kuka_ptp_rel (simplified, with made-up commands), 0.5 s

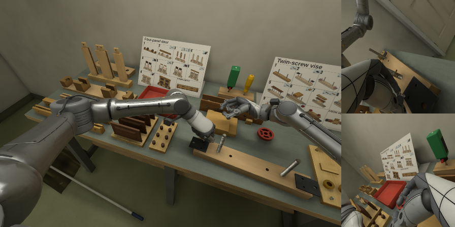R joints 38 48 -40 95 107 -36 30, 664 -109 966, -27 89 -37, 96 26 -8, 5, tips 17 35 122, 18 66 124, 7 46 80, -11 44 71. L joints 58 33 -67 97 93 -49 -64, 583 -55 868, 21 -25 -94, 48 87 -12, 0, tips 18 -40 123, 19 -62 124, 7 -47 75, -11 -44 66. Torso joints 771. Base. Head 11 46. Camera 136 14 1470, 68 13 -72, 18 -98 0

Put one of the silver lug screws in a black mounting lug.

R: GRIP(5.3)
L: PTP_REL {A1 -0.52, A2 -0.43, A3 -0.17, A4 -0.79, A5 -0.13, A6 0.22, A7 -0.80}
